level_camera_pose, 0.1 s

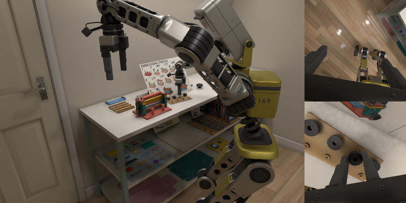R 182 576 1558, 0 100 0, 25 0 97, 29. L -128 180 722, 0 100 0, 25 0 97, 110. Base. Camera 622, -2 38 93, 100 5 0
R545644639500600500525500597029 L468545431500600500525500597110 B500500500

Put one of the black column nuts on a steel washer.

R541635636500600500507500600016
